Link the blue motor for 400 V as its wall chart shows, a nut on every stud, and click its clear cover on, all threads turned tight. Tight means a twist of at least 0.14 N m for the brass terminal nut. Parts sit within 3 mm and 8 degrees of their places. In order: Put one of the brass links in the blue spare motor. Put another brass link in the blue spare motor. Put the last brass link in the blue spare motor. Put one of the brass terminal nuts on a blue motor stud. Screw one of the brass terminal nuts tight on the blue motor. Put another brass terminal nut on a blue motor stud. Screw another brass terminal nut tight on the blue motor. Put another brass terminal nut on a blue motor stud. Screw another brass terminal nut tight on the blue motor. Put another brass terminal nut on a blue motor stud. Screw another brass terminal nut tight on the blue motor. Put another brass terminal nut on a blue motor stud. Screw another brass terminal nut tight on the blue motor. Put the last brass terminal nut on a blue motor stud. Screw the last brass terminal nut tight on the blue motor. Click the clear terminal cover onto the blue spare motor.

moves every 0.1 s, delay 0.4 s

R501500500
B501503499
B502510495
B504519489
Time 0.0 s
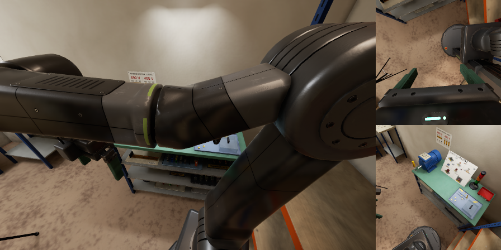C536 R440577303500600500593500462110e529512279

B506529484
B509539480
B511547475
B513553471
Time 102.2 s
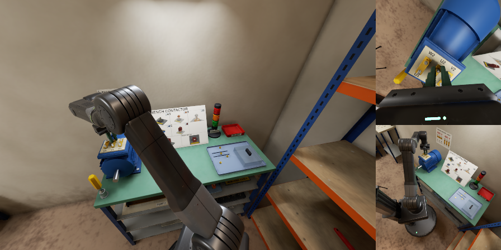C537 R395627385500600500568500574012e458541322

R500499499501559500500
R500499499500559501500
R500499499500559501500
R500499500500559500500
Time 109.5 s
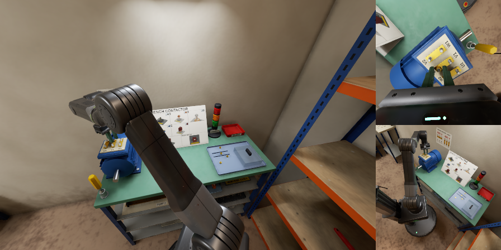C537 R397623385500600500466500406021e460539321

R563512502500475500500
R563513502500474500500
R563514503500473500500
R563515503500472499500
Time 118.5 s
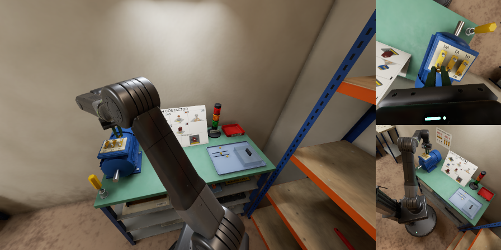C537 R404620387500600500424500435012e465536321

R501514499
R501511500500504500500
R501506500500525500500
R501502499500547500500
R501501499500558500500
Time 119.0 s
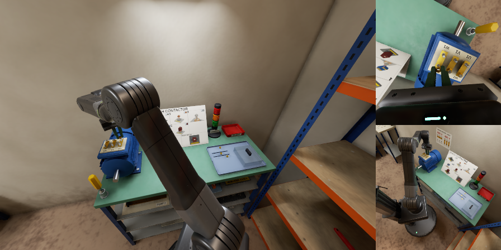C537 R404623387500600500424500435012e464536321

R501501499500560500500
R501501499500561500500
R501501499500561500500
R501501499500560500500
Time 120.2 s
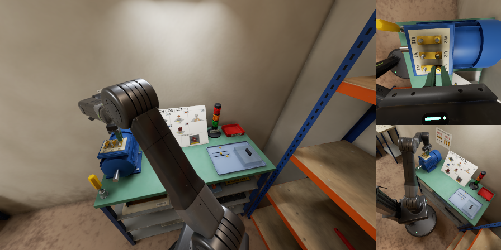C537 R404626387500600500496500600012e463537322

R501501499500561500500
R501501499500560500500
R501501499500560500500
R501501499500561500500
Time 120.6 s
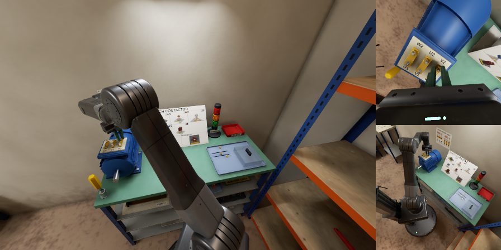C537 R404626387500600500567500574012e463537322

R501501499500561500500
R501501499500561500500
R501501499500560500500
R501500499500560500500
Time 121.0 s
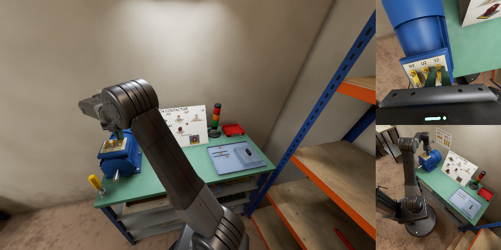C537 R404626387500600500599500484012e463537322

R501500499500561500500
R501500499500561500500
R501500499500556500500
R501500499500535500500
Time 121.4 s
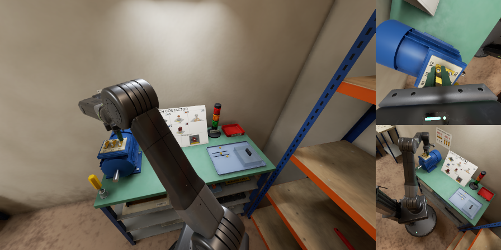C537 R404626387500600500559500419012e463537322

R501500499500513500500
hold
hold
R501500499500500500510
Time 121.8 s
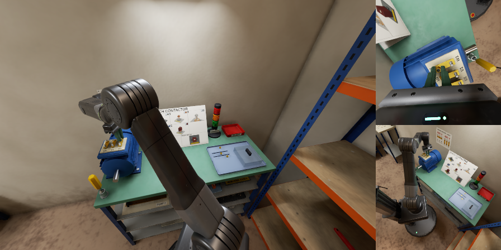C537 R404626387500600500469500405012e463537322

R501500499500500500509
hold
hold
R501500500
hold
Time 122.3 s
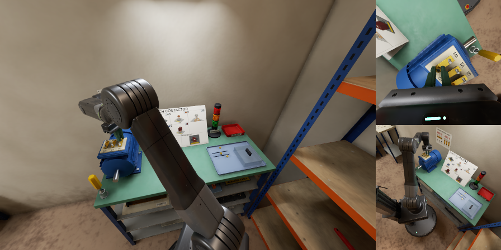C537 R404626387500600500464500407012e463537322

R501499500500496500500
R501499499500476500500
R501499499500454500500
R501499500500443500500
R501499500500441500500
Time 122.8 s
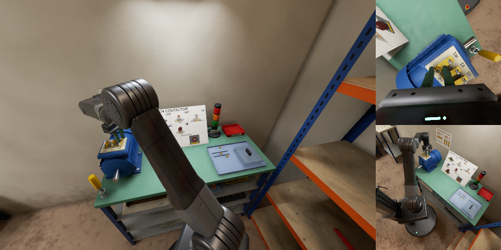C537 R404626387500600500465500406022e463537322

R501500500500441500500
R501500499500441500500
R501500499500441500500
R501499499500441500500
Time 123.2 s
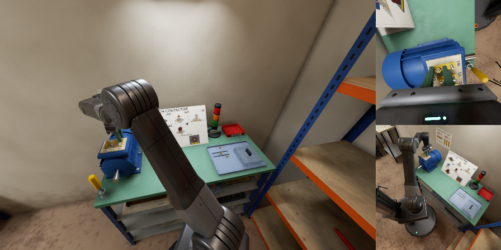C537 R404626387500600500520500402021e463537322

R501499500500442500500
R501499500500442500500
R501500499500441500500
R501500499500441500500
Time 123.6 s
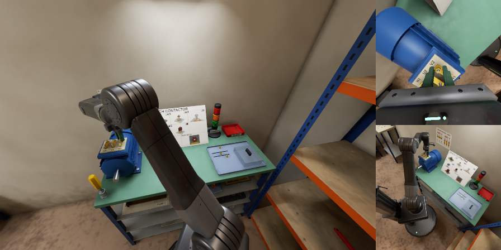C537 R404626387500600500593500463021e463537322

R501499499500441500500
R501499500500441500500
R501499500500441500500
R500499499500441500500
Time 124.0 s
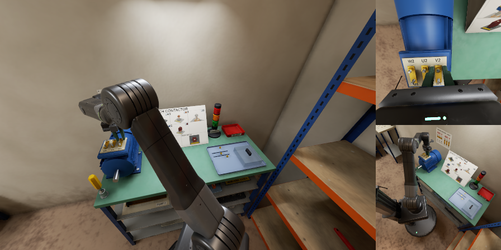C537 R404626387500600500593500537021e463537322

R500499499500441500500
R501500499500441500500
R501500500500441500500
R501499500500441500500
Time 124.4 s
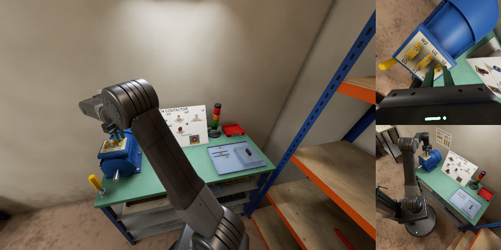C537 R404626387500600500521500598021e463537322

R501499499500441500500
R501500499500441500500
R501500499500442500500
R501499500500446500485
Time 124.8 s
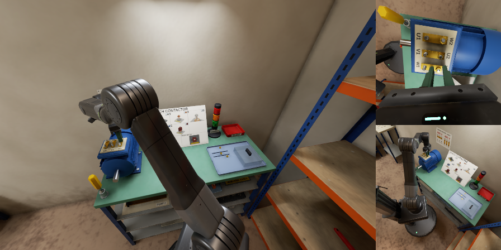C537 R404626387500600500447500585021e463537322

R501499500500465500500
hold
R501499499500498501500
R501499499
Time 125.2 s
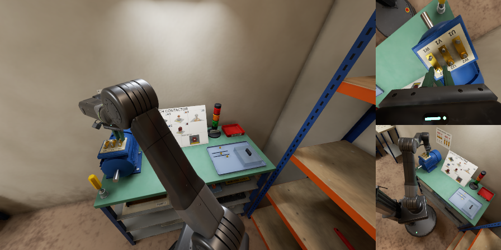C537 R404627387500600500401500515021e463537322

hold
R501499499500504500500
R501499499500524500500
R501499499500546500500
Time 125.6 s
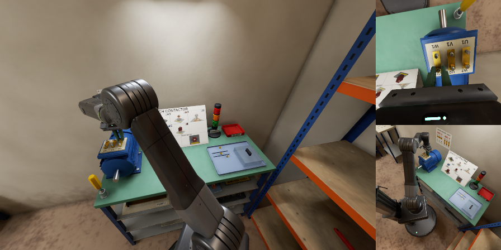C537 R404627387500600500401500484012e463537322

R501499499500557500500
R501499499500559500500
R501499499500559500500
R501499499500559500500
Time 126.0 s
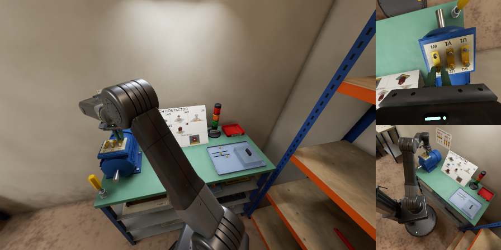C537 R404627387500600500400500508012e463537322

R501499499500559500500
R501499499500559500500
R501499499500559500500
R501499499500558500500
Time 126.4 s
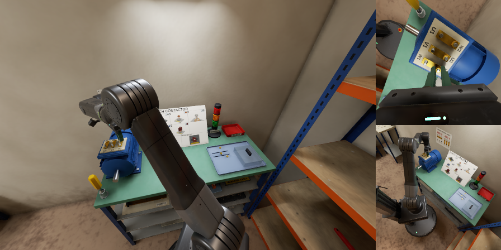C537 R404627387500600500433500574012e463537322

R501499499500558500500
R501499500500559500500
R501499500500559500500
R501499500500559500500
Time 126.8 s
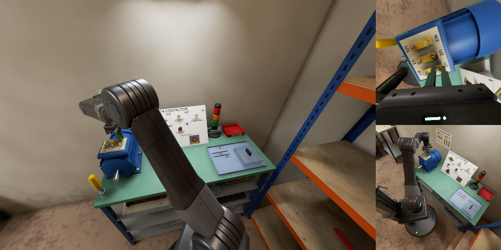C537 R404627387500600500525500597012e463537322

R501499500500559500500
R501499500500559500500
R501499500500559500500
R501499500500559500500
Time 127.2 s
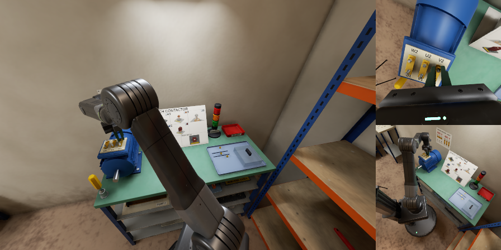C537 R404627387500600500590500544012e463537322

R501499500500559500500
R501499500500559500500
R501499500500559500500
R501499500500559500500
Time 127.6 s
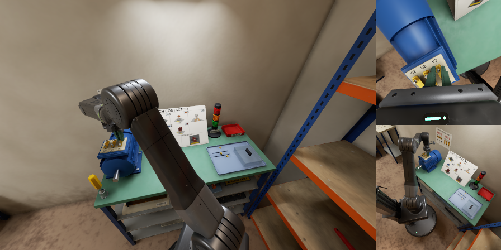C536 R404627387500600500591500459012e463537322

R502499500500559500500
R502499499500555500510
R502499499500535500509
hold
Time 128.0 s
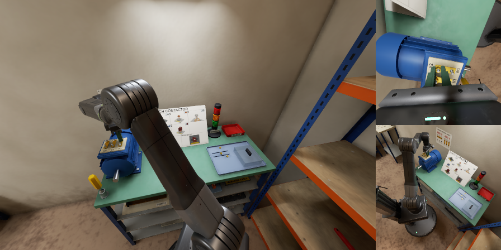C537 R404627387500600500527500404012e463538322

hold
hold
hold
R500499500500496500500
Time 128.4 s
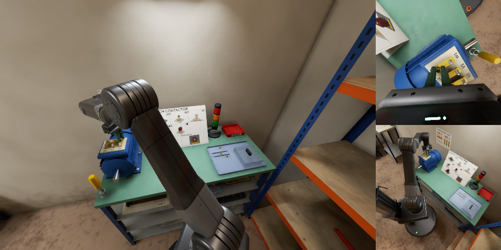C537 R404627387500600500466500406012e463537322

R500499500500476500500
R501499499500454500500
R501500499500443500500
R501499499500441500500
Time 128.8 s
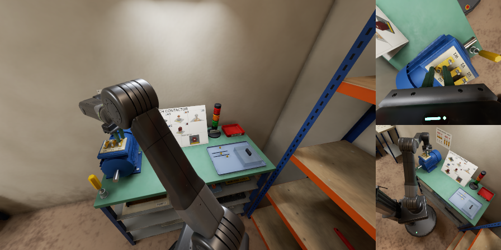C537 R404627387500600500465500406021e463537322

R501500499500441500500
R501499499500441500500
R501499500500441500500
R501499500500441500500
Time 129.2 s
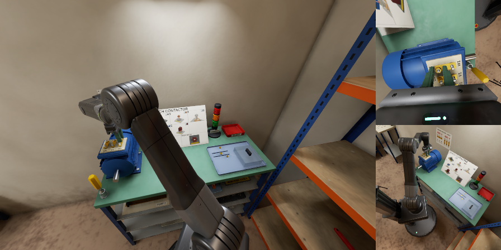C537 R404627387500600500531500405021e463537322

R501500500500442500500
R501499499500442500500
R501499499499441500500
R501499499500441500500
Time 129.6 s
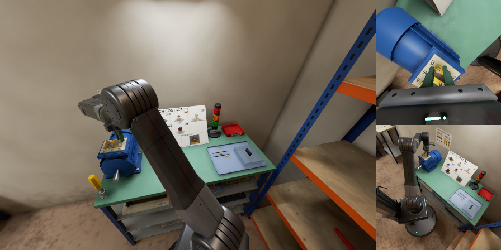C537 R404627387500600500593500463021e463537322

R501500500500441500500
R501499499500441500500
R501499500500441500500
R501499500500441500500
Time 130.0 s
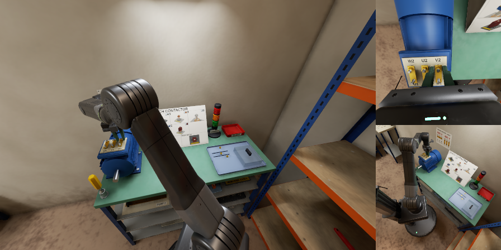C537 R404627387500600500588500547021e463537322

R501500500500441500500
R501500499500441500500
R501499499500441500500
R501499499500441500500
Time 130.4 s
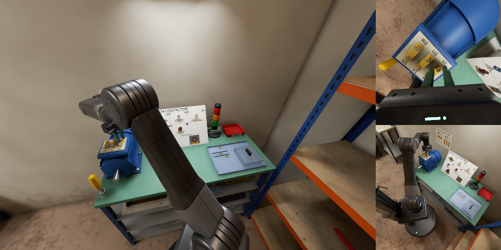C537 R404627387500600500521500598021e463537322

R501499499500441500500
R501500499500441500500
R501499500500442500500
R501499500500446500485
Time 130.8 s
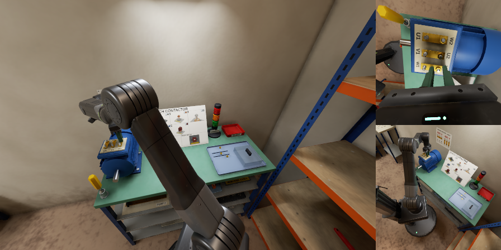C537 R404627387500600500438500579021e463537322

R501499500500465501500
R501500499
R501499499500498500500
hold
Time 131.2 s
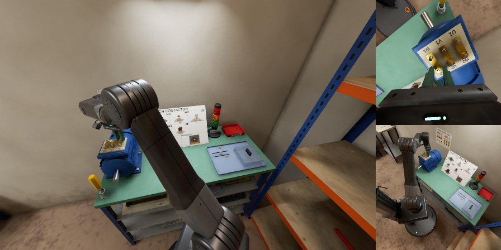C537 R404627387500600500400500505021e463537322

hold
hold
hold
hold
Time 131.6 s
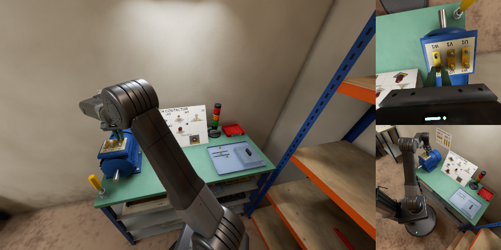C537 R404627387500600500401500484012e463537322

R501499499500524500500
R501499499500549500500
R501499499500558500500
R501499499500558500500
R501499499500559500500
R501499499500559500500
R501499499500559500500
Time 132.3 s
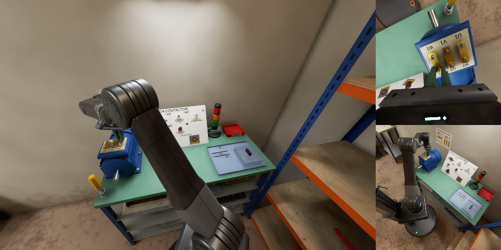C537 R404627387500600500404500529012e463537322

R501499499500559500500
R501499499500559500500
R501499499500559500500
R501499499500559500500
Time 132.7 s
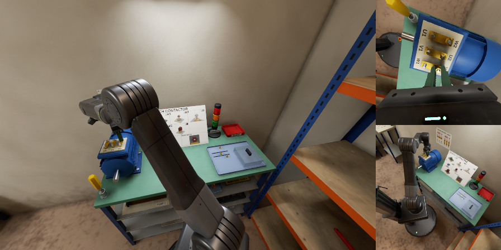C537 R404627387500600500460500592012e463537322

R501499500500559500500
R501499500500559500500
R501499500500559500500
R501499500500559500500
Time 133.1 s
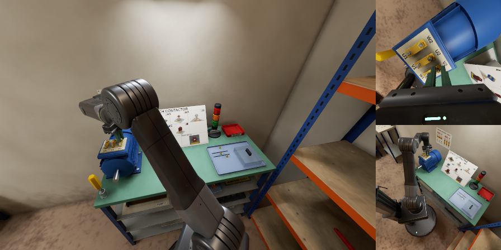C537 R404627387500600500535500594012e463537322

R501499499500559500500
R501499499500559500500
R501499499500558500500
R501499500500558500500
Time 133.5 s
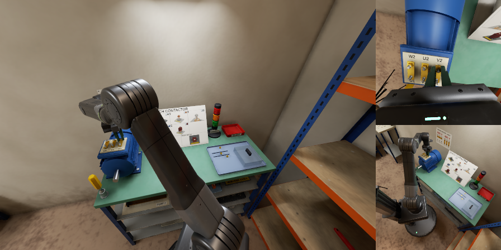C537 R404627387500600500597500523012e463537322

R501499500500559500500
R501499500500559500500
R501499499500559500500
R501499499500559500500
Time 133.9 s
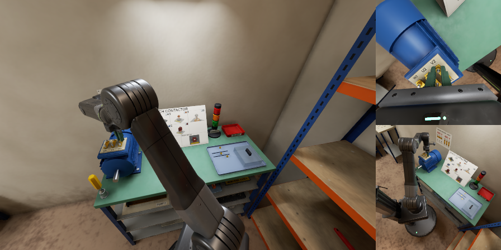C537 R404627387500600500580500441012e463537322

R501499499500555500510
R501499499500535500509
R501499499500513500500
hold
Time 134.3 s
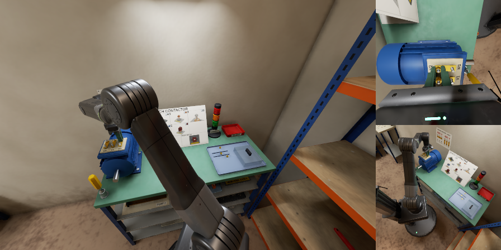C537 R404627387500600500517500401012e463538322

R501499500500496500500
R501499500500475500500
R501500500500452500500
R501500499500441500500
